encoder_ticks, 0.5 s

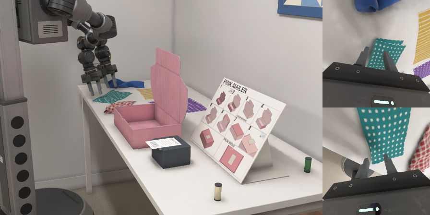R joints 69 -19 -118 71 -78 -19 156, 401 34 823, 13 -22 -97, 49 -83 26, 42. L joints 76 18 -119 75 -39 -4 -3, 571 132 822, 13 -23 -96, 48 -84 26, 42. Torso joints 856. Base. Camera -785 -1880 1412, 63 72 -29, 75 -66 1
2834,1827,702,2857,1160,1836,3822,42,2909,2252,691,2896,1607,1998,2019,42,856,0,0,2048

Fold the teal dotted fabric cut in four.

2875,1882,733,2961,1171,1829,3783,42,2938,2262,713,2946,1533,1973,2118,42,856,0,0,2048
